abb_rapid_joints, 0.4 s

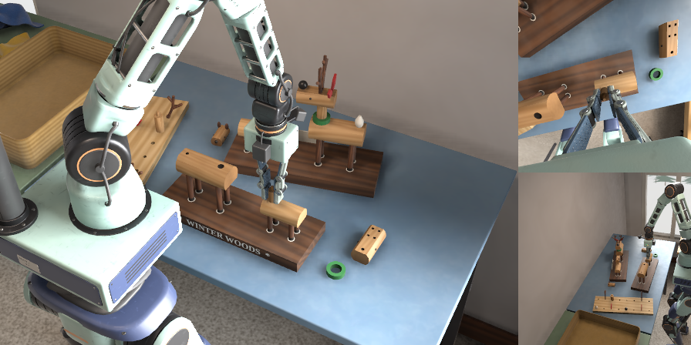R joints 44 30 19 132 -27 21 -3, 341 -160 141, 0 -1 -100, 1 -100 1, 17. Torso joints 424. Base. Camera -602 -708 1208, 63 38 -68, 51 -86 -2
MoveAbsJ [44.3,29.8,19.0,132.3,-27.3,21.2,-2.7], vmax, fine, tool0;
g_MoveTo 16.8;
Set_torso [424.5];
Set_base [0.0,0.0,0.0];

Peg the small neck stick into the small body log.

MoveAbsJ [44.5,29.7,19.3,132.2,-27.0,21.8,-3.0], vmax, fine, tool0;
g_MoveTo 35.6;
Set_base [0.0,0.1,0.0];
